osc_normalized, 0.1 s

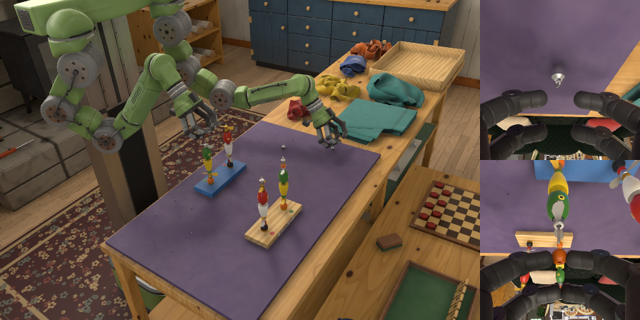R 423 -45 1031, 62 4 -78, -7 100 -1, 10, tips 18 -13 131, 18 13 130, -18 7 130, -18 -7 130. L 678 369 851, 63 0 -78, 0 100 0, 23, tips 18 20 131, 18 -19 131, -18 -20 130, -18 19 131. Base. Camera 1180 -847 1679, -52 64 -57, 81 59 -7

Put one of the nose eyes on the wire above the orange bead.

[-0.001, -0.003, -0.022, 0.000, 0.000, 0.000, 0.90, 0.000, 0.000, 0.000, 0.000, 0.000, 0.000, 0.000, 0.000, 0.000, 0.000, 0.000, 0.000, -0.003, -0.006, -0.043, 0.000, 0.000, 0.000, 0.64, 0.001, -0.013, 0.000, 0.000, 0.010, 0.000, 0.000, 0.010, 0.000, 0.000, -0.010, 0.000, 0.000, 0.000, 0.000]
